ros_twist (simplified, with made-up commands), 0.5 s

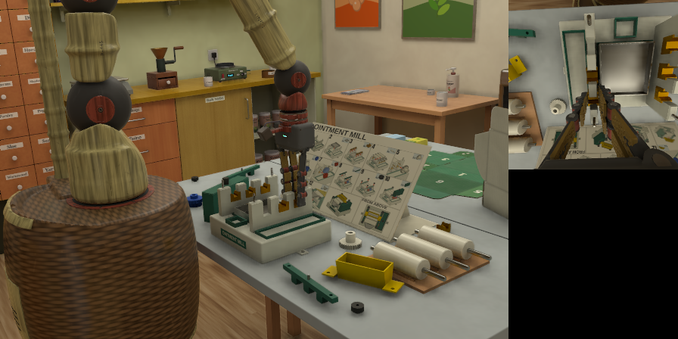R 443 -83 821, 0 0 -100, -9 100 0, 21. Base. Camera -219 -1152 1254, 44 85 -28, 88 -47 -6

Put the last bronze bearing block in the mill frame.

twist: {linear: {x: -0.001, y: 0.000, z: -0.001}, angular: {x: 0.00, y: 0.00, z: 0.00}}
gripper: {position: 0.034}
cmd_vel: {linear: {x: 0.000, y: 0.000}, angular: {z: 0.000}}
